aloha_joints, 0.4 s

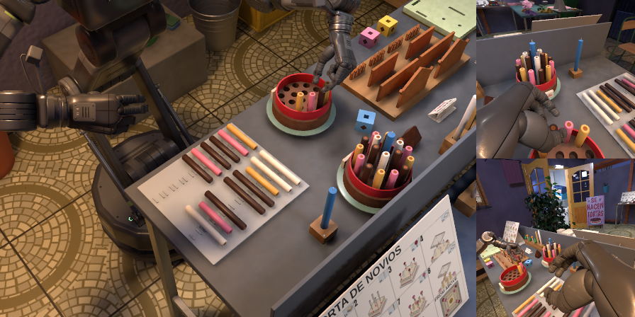R joints 24 64 -4 107 121 -63 5, 411 -247 1157, -15 78 -61, 88 39 28, 24, tips 15 27 124, 23 66 126, 7 66 125, -10 40 66, -21 39 60. L joints 28 29 -2 90 66 -79 9, 520 237 964, -10 -59 -80, -98 19 -1, 11, tips 15 -28 124, 15 -66 125, 7 -43 68, -10 -41 60, -22 -39 56. Torso joints 354. Base. Camera 1104 -602 1932, -45 42 -79, 68 73 0
[0.483, 0.515, -0.034, 1.578, 1.146, -1.378, 0.157, 0.11, 0.015, -0.028, 0.124, 0.015, -0.066, 0.125, 0.007, -0.043, 0.068, -0.010, -0.041, 0.060, -0.022, -0.039, 0.056, 0.416, 1.113, -0.074, 1.860, 2.111, -1.098, 0.087, 0.25, 0.015, 0.027, 0.124, 0.023, 0.066, 0.126, 0.007, 0.066, 0.125, -0.010, 0.040, 0.066, -0.021, 0.039, 0.060, 0.354, 0.000, 0.000, 0.000]

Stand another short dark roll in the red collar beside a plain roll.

[0.441, 0.493, -0.188, 1.859, 0.995, -1.330, 0.067, 0.12, 0.015, -0.028, 0.124, 0.015, -0.065, 0.125, 0.007, -0.044, 0.073, -0.010, -0.041, 0.063, -0.021, -0.039, 0.058, 0.416, 1.113, -0.074, 1.860, 2.110, -1.098, 0.087, 0.25, 0.015, 0.027, 0.124, 0.023, 0.066, 0.126, 0.007, 0.065, 0.125, -0.010, 0.040, 0.066, -0.021, 0.039, 0.060, 0.354, 0.000, 0.000, 0.000]
